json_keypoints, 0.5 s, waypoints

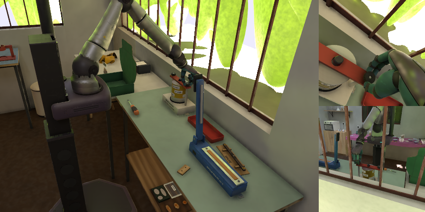R 633 35 200, 0 1 -100, 100 -1 0, 21, tips 15 29 124, 24 65 125, 6 65 125, -9 40 58, -21 40 52. Base. Camera -116 -1079 803, 40 77 -50, 90 -44 3
{"arm": {"points": [633.4, 33.4, 320.0, 612.3, 35.5, 200.1, 653.4, 34.9, 199.9], "thumb": [15.4, 29.2, 124.0], "index": [23.9, 65.4, 125.2], "middle": [5.9, 65.2, 124.9], "ring": [-9.3, 40.4, 57.7], "little": [-21.2, 40.2, 52.5]}, "base": [0.0, 0.0, 0.000]}

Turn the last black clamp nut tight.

{"arm": {"points": [632.7, 35.9, 320.8, 625.0, 46.0, 200.7, 642.8, 26.5, 200.9], "thumb": [16.7, 44.9, 119.0], "index": [22.5, 56.9, 122.9], "middle": [5.8, 57.9, 122.4], "ring": [-10.3, 41.3, 56.8], "little": [-21.5, 41.9, 50.9]}, "base": [-0.1, -0.1, 0.000]}
